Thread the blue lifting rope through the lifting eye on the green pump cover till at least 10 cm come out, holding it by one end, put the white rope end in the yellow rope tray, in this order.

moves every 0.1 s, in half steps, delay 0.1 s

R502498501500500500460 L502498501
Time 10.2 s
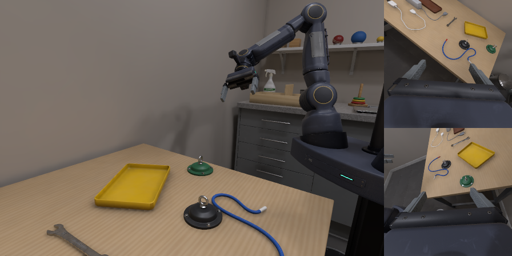C514 R544518447471560426422530555110e627440493 L576524312423562516508485599110e667439344

R500502490506496502460
R496508475515492506460
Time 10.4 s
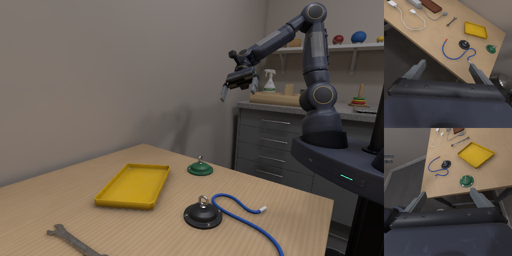C514 R544518447471561426421529555110e627440493 L576524312423562516508485599110e667439344

R493516455526484512500
R492520440535478516500
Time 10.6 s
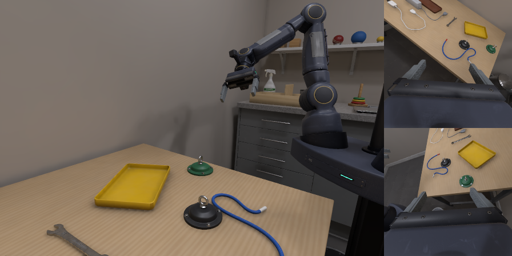C514 R543520442473566431418521553094e625440493 L576524312423562516508485599110e667439344

R488522425541472518460
R485524415543468522460
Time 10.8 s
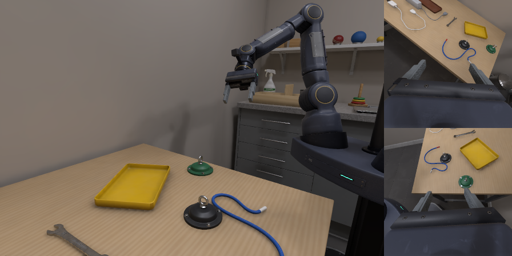C514 R542522435475575438412509546066e621440494 L576524312423562516508485599110e667439344

R481524404541462525468
R481526394540458527500
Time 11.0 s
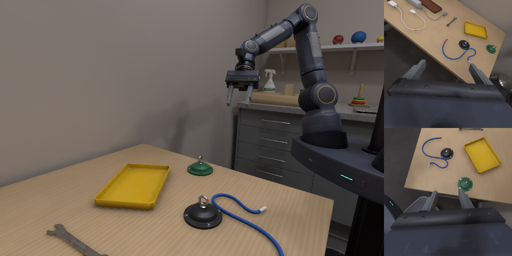C514 R540525425476581447406494534037e613441493 L576524312423562516508485599110e667439344

R480528391536454526500
R481530384533450526500
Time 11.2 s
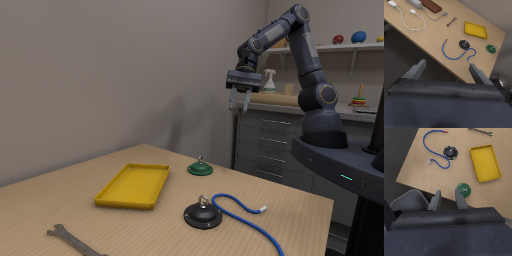C514 R538528413476586454403482517034e603443488 L576524312423562516508485599110e667439344

R480532381529446521500
R482532383527444517500
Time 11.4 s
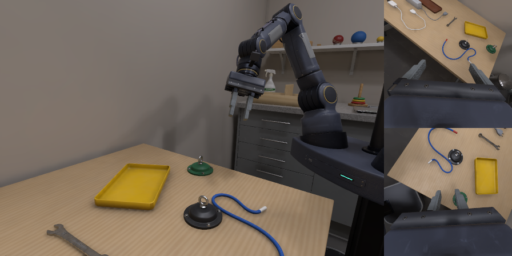C514 R536531401478588459404474496034e593445479 L576524312423562516508485599110e667439344

R483536384525440513500
R485538388522442507500
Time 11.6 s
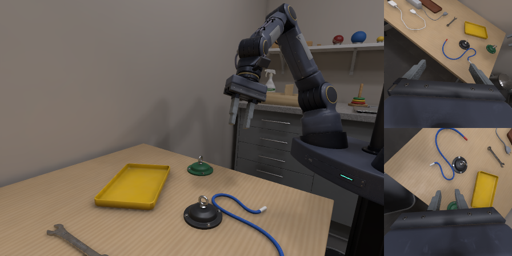C514 R534535388482591463408471473034e584449469 L576524312423562516508485599110e667439344

R490550391526438499500
R496564400526438492500
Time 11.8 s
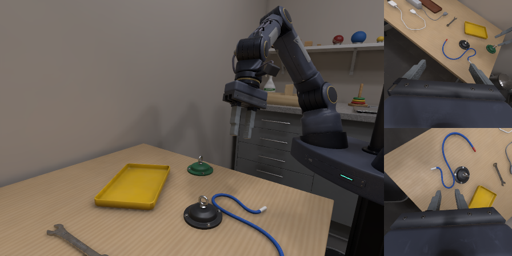C514 R533540376490594469417474450034e575456458 L576524312423562516508485599110e667439344

R504574426523440485500e428600402
R511578454523446479500e441600415
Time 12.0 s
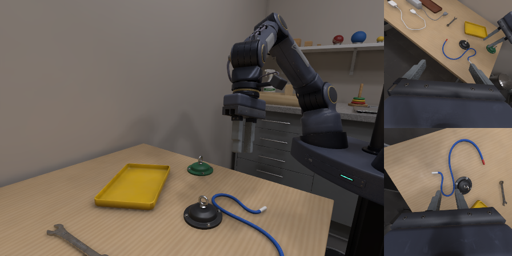C514 R533548367501597477429484431034e568466447 L576524312423562516508485599110e668439344

R513570479520458480500e461584434
R514550491513470485500e477560453
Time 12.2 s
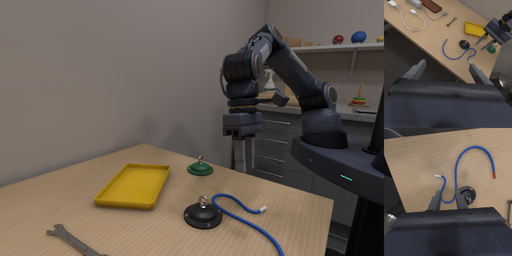C514 R534556364512598485440495420034e563475439 L576524312423562516508485599110e667439344

R511530498508482493500
hold
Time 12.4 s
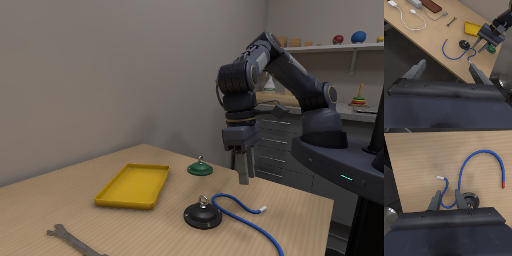C514 R535559364516598490447500415034e562479436 L576524312423562516508485599110e667439344

R500500503500500500500
hold
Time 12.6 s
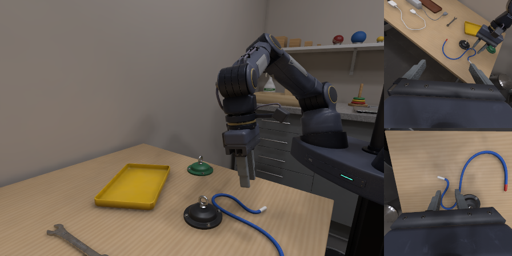C514 R535560364516598490447500415034e562480436 L576524312423562516508485598110e667439344

R502498501500500500494
R506512499500500500500
